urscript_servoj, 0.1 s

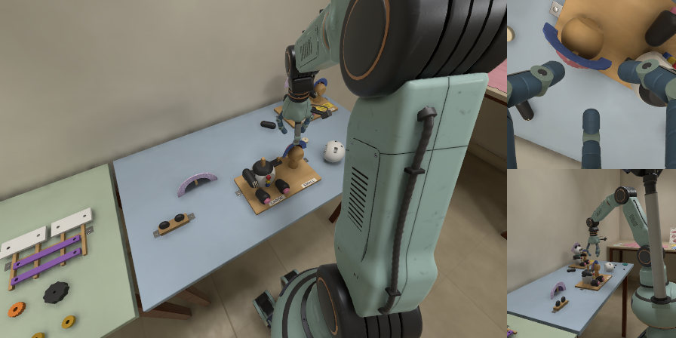R joints 25 14 102 -2 54 -112, 414 -220 203, 0 -10 -99, 2 99 -10, 54, tips 0 -35 146, 30 18 147, -30 17 146. Torso joints 273. Base. Head -31 52. Camera 37 171 675, 53 -32 -79, -51 -86 0
servoj([0.4409, 0.2472, 1.7818, -0.0405, 0.9409, -1.9632])
rq_move(159)
set_thumb([0.000, -0.035, 0.146])
set_index([0.030, 0.018, 0.147])
set_middle([-0.030, 0.017, 0.146])
set_torso([0.273])
set_base([0.000, 0.000, 0.0000])
set_head([-0.5401, 0.9078])

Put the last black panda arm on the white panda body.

set_thumb([0.000, -0.036, 0.146])
set_index([0.030, 0.017, 0.147])
set_base([0.004, -0.034, -0.0004])
set_head([-0.5391, 0.9078])
